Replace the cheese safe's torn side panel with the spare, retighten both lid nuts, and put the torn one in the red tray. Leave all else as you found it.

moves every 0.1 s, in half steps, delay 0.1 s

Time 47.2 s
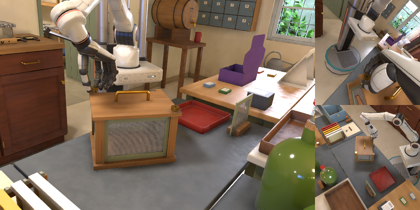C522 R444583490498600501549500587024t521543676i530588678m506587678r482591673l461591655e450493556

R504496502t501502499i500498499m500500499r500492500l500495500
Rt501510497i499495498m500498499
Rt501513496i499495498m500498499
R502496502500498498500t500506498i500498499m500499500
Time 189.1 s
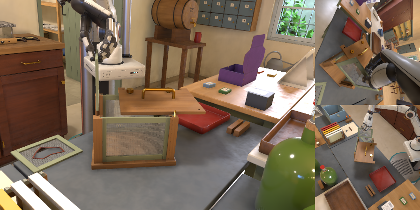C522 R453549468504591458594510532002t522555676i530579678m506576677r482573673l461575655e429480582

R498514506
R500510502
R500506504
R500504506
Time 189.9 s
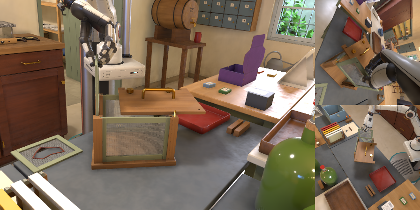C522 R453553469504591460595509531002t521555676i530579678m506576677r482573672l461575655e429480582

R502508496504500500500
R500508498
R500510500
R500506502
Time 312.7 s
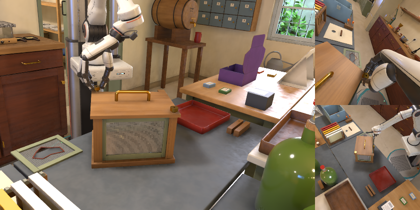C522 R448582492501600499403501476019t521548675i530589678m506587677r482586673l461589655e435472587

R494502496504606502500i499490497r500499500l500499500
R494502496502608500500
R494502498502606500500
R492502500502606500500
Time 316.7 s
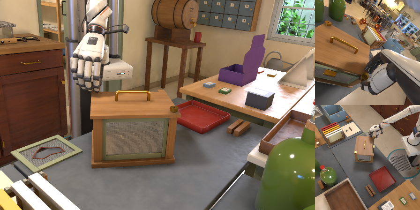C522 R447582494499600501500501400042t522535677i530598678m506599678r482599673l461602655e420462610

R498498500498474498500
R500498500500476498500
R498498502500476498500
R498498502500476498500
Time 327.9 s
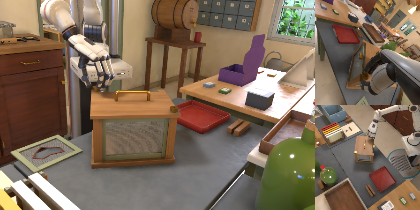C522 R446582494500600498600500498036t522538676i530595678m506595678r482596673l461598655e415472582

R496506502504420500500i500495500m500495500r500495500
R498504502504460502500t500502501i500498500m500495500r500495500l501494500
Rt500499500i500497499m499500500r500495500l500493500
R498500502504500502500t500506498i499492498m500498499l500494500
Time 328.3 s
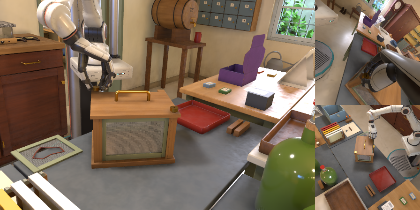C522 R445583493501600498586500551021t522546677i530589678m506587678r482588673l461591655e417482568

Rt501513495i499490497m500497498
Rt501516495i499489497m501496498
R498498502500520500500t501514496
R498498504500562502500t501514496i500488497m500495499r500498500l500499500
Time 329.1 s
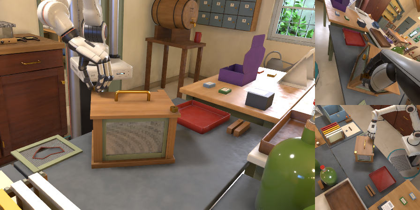C522 R446583494500600502600500494018t521547676i531587678m505586678r482581673l461584655e415473581

R500496504496590502500
R500496502496580502500
R500496502496570502500
R500496502498556502500
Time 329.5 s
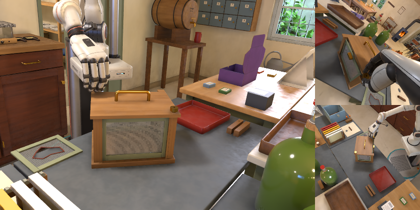C522 R446583494500600502573501432018t521547676i531587678m505586678r482581673l461584655e416465599

R500496502498548502500
R500498502498542502500
R500498502500534504500
R500498502500528504500
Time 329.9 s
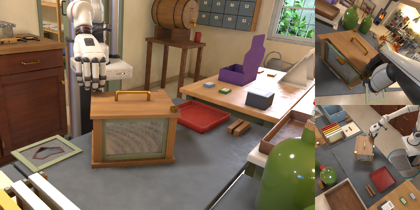C522 R447583494501600500541500409018t521547676i531587678m505586678r482581673l461584655e418463607

R500498502500526502500
R498498502500524502500
R498498502500524502500
R498498502500524502500
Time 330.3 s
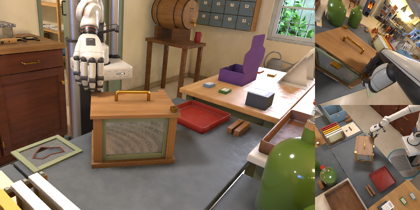C522 R447583494500600500522500403018t521547676i531587678m505586678r482581673l461584655e419463609

R498498502500524502500
R498498502500528502500
R498498502502532500500t503515496i498489496
R498498502502536500500
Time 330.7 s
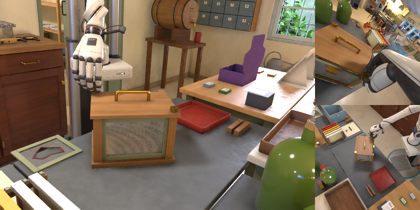C522 R447583493500600500503500400018t521547676i531587678m505586678r482581673l461584655e420462610

R498498500502544502500
R500498500500554504500
R500498500500568502500
R500498500502584502500
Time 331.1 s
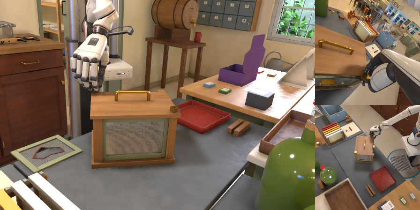C522 R448583493501600500470500404018t522547676i530587678m505585678r482581673l461584655e423463607

R500498498502592502500
R500498498502596502500
R498498498502598502500
R498500498504600502500
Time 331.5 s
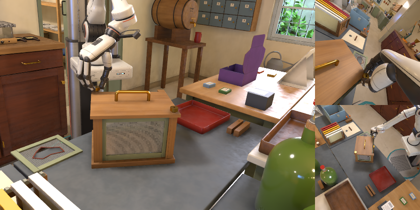C522 R447583492501600499416500445018t522547676i530587678m505585678r482581673l461584655e431468595

R498500498504604500500
R498500498504606500500
R498500498504606498500
R498500498504604498500
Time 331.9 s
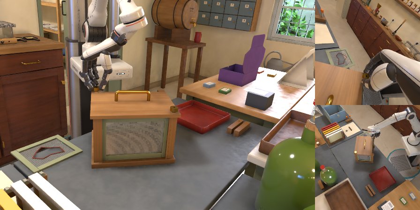C522 R447582492499600499402500521018t522547676i530587678m505585678r482581673l461584655e439480576

R498500500502604498500
R498500500502606498500
R496500500502606496500
R496498502500606496500
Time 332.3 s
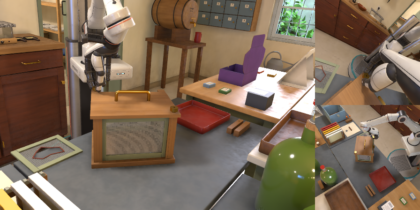C522 R446583492498600499448499585018t522547676i530587678m505586678r482581673l461584655e437493561

R496498502500600496500t501508498i500493498m501497499
R496498504500596496500t500501500i500499500m500499500
R496496502500574496500t500499500i500501500m500501500r500501500l500501500
R498496502498536494500t501499500i500502500m500502500r500502500l500502500
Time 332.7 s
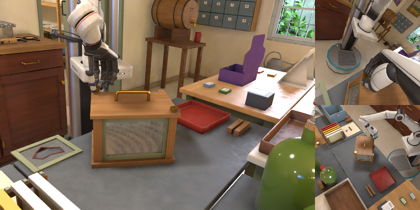C522 R445583493498600501522500597019t521546676i530587678m506586678r482581673l461584655e427494557

R498498500496508494500t501499500i500502500m500502500r500503500l500503500
R500498500t501498500i500503500m500502500r500504500l500503500
Rt500492500i500507500m500508500r500511500l500511500
Rt500491500i500509500m500510500r500515500l501512500
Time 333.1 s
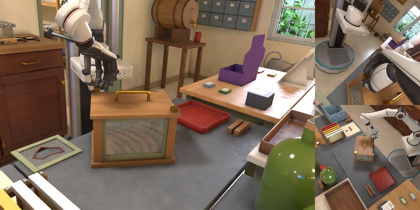C522 R445583493500600500538500592024t522544676i530590678m505589678r482584673l461587655e424492558

Ri500506500l500512500
R500498502500500500500
hold
R500498502500482500500t500499500
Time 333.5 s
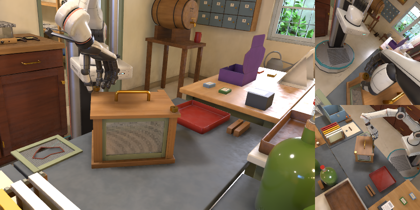C522 R445583493500600500538500592041t521536676i530598678m505598678r482598673l461601655e424492558

R500498500498444500500
R502498500498416500500
R504498498500404500500
R504498500500400502500
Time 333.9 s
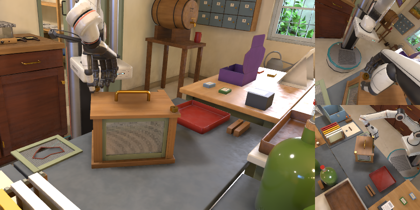C522 R445583492501600499502501600042t521535676i530598678m505599678r482599673l461601655e429494557

R506500500498398504500
R504498502498398504500
R504498502500398502500
R502498502500398502500
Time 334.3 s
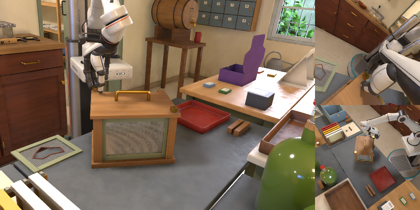C522 R446582491501600499432501573042t521535676i530598678m505599678r482599673l461601655e438490564

R502496504498398502500
R502496504498396502500
R502496504498398502500
R502496506498398500500
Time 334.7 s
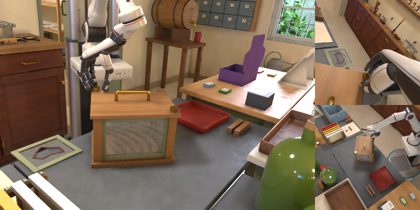C522 R447582491501600500400501504042t521535676i530598678m505599678r482599673l461601655e438477579

R500494506498398500500
R498494506496400498500
R498496506496404498500
R498496508498408498500
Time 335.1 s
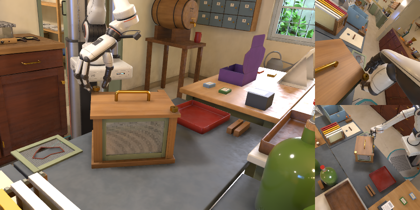C522 R447582492500600501425501434042t521535676i530598678m505599678r482599673l461601655e430467597

R500498506498424498500
R498498504496438498500
R498498504498446498500
R498496502498454496500
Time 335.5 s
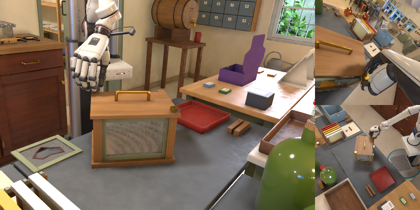C522 R448583493499600501476501403042t521535676i530598678m505599678r482599673l461601655e422463608

R498496500498464496500
R498496502498470498500
R498498502498472498500
R498498502498474498500
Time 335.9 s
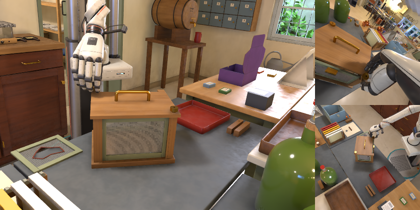C522 R447582494499600500506501400042t521535676i530598678m505599678r482599673l461601655e420462610

R498498500500476498500
R498498502500476498500
R498500502500476498500
R500500502500474498500
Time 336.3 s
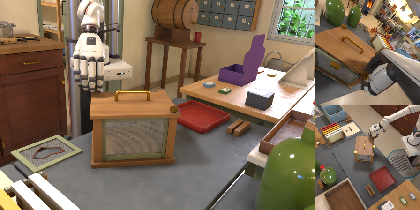C522 R447582494499600500525500403042t521535676i530598678m505599678r482599673l461601655e419463609

R500498500500472498500
R498498500500468498500
R498498500498464498500
R498498500498458498500
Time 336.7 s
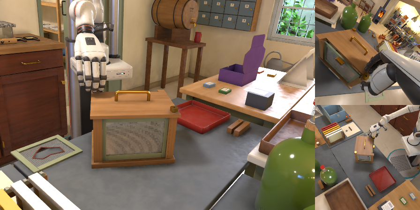C522 R447582494499600500545501411042t521535676i530598678m505599678r482599673l461601655e418463607

R496498502500448498500
R496500502500442498500
R496500500500428496500
R496500500502414498500
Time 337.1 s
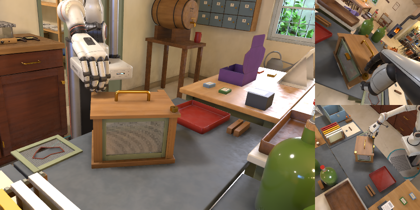C522 R446582494499600499575500434042t521535676i530598678m505599678r482599673l461601655e416465600

R494502500502404498500i500499499m500499499r500496500l500496500
R496504502502400498500t500505499i500496499m500497499
R496506502502400500500t500502500i500497500r500498500l500498500
R496506502504398500500t500506500i500493500m500492500r500494500l500495500
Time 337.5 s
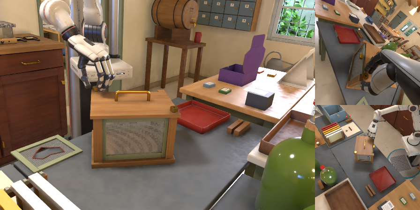C522 R446583494500600498600500499040t521536676i530597677m505597678r482596673l461598655e415473582

R498504500504424500500t500509501i500490501m500489501l500494500
R498504500504466502500t500510500i500491500m500490500r500494500
Rt500503500i500501500r500494500l501494500
R498500502504500502500i500496499m500499500r500494500l501494500
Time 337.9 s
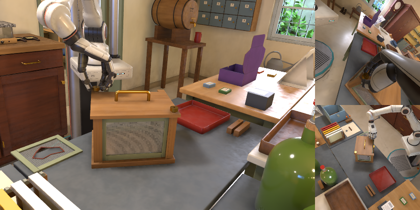C522 R446583493501600498586500551022t521545677i530589679m505587678r482590673l460593655e417482568

R498500502t501506498i499492498m501497499r500493500l500492500
Rt501514496i499488497m501495498
R498498504500522502500t502518495i499488497m501494498
R498498504500562502500
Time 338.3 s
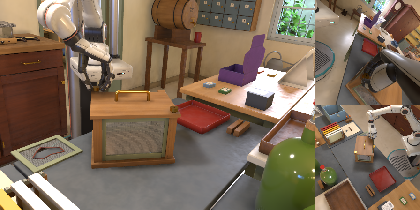C522 R446583493501600500586499551020t521546676i530588678m506586678r482582673l461584655e417483567

R498496504500592500500r500499500
R498496504500602500500i499488496
R500496504500602500500t502516495
R500496504498598502500t502515495i499488496
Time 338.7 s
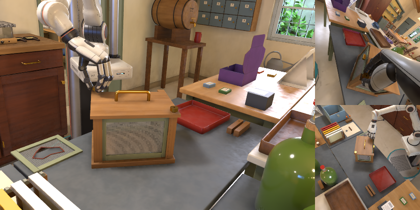C522 R446583494500600501600500494019t521547676i530588679m506586678r482581673l461583655e415473581

R500496504498592502500
R502496504496584502500
R502496504496570502500
R500496504498556502500
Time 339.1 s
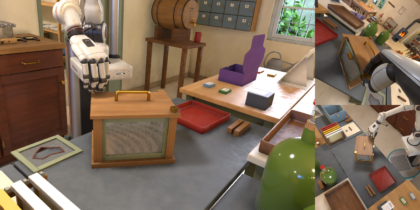C522 R446583494500600501573501432019t521546676i530587678m506585678r482580673l461583655e416465599

R500496502500548502500
R502496502500542502500
R502496502498534502500
R500496502498530502500
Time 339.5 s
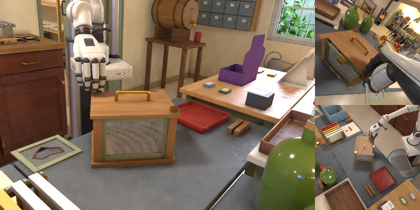C522 R447583494501600501542501409019t522546676i530587678m506585678r482580673l461583655e418463606

R500496502500526502500
R500496502500524502500
R500496502500524502500
R500496502500524502500
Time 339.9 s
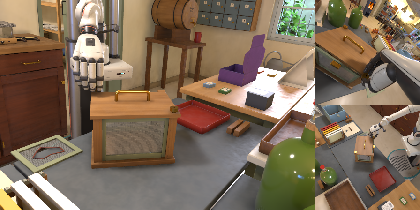C522 R447583493501600500523500403019t522546676i530587678m506585678r482580673l461583655e419463609

R500498502500524502500
R500498502500526502500
R500496502500528502500
R500496502502534502500
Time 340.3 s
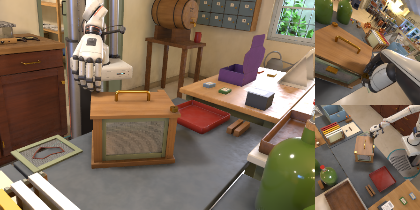C522 R447583493501600500505500400019t522546676i530587678m506585678r482580673l461583655e420462610

R500498502502544502500
R500498500500554502500
R500496500500564502500
R500496500500576502500
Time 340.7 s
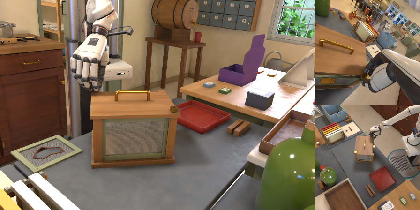C522 R447583493501600500472500404019t522546676i530587678m506585678r482580673l461583655e422463608

R502498500502586502500
R502498500502560502500
R502496500502524502500
hold
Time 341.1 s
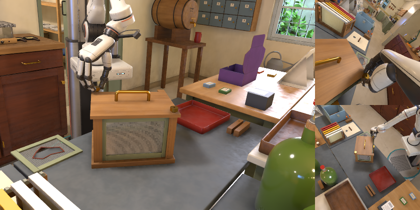C522 R447583492501600499427500432019t521546676i530587678m506585678r482580673l461583655e429466598

hold
R500498500500538500500
R500498498500576500500t502519494i499487496m500494497
R500498498502590500500t502520494
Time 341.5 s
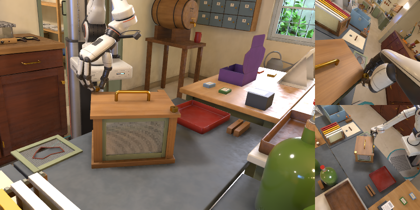C522 R447583492500600499418500443019t522546676i530587678m506585678r482580673l461583655e431468595

R498498498502592500500
R498498498502592500500
R498498498502584500500
R500498500502552500500
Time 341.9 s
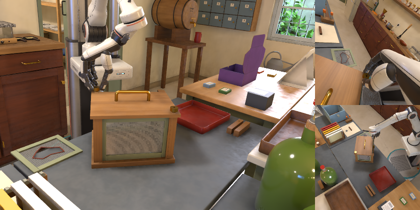C522 R447583492500600499400500509018t520547676i530587678m505586678r482580673l461583655e439478579

R500498502502518498500
R500498502
Rt506519495m500492497
R500498502500506500500
